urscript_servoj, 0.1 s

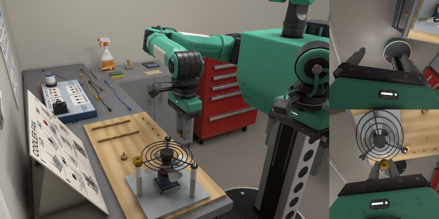R joints 100 7 -90 86 -80 92 -101, 553 86 202, 0 0 -100, 1 -100 0, 29. L joints 111 73 -89 123 107 -104 52, 436 357 264, 0 0 -100, 0 -100 0, 110. Torso joints 620. Base. Camera 903 650 605, -41 -80 -44, -89 45 1
servoj([1.7421, 0.1155, -1.5695, 1.5035, -1.4024, 1.6035, -1.7582]) # right
rq_move(188) # right
servoj([1.9389, 1.2705, -1.5564, 2.1468, 1.8673, -1.8138, 0.9132]) # left
rq_move(0) # left
set_torso([0.620])
set_base([0.000, 0.000, 0.0000])

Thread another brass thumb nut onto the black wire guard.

servoj([1.7428, -0.0161, -1.5645, 1.3620, -1.4080, 1.6042, -1.7685]) # right
rq_move(255) # right
set_base([0.000, 0.000, -0.0001])
